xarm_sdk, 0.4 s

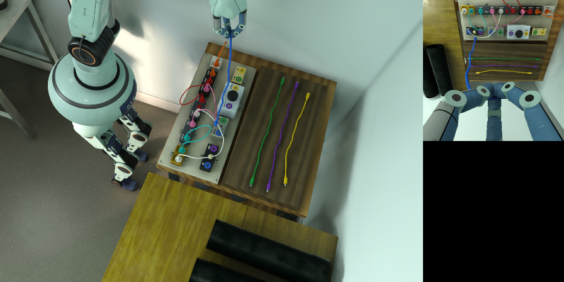R 438 2 1398, 14 1 -99, 49 87 8, 0, tips 0 -5 147, 5 3 147, -6 5 148. Base. Camera 552 -698 2196, -7 43 -90, 95 31 8
arm.set_servo_cartesian([438.2, 1.9, 1398.3, 175.5, 6.9, 149.7])
arm.set_gripper_position(0)
arm.move_thumb(0.0, -5.2, 146.5)
arm.move_index(5.0, 3.2, 146.7)
arm.move_middle(-5.7, 5.0, 148.0)
base.move(0.0, 0.0, 0.0)

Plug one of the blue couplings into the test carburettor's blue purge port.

arm.set_servo_cartesian([437.8, 1.8, 1398.4, 175.5, 6.8, 149.7])
arm.set_gripper_position(178)
arm.move_thumb(0.0, 17.3, 131.8)
arm.move_index(-22.0, -12.8, 123.8)
arm.move_middle(22.9, -13.5, 123.1)
base.move(8.1, 6.1, 0.0)
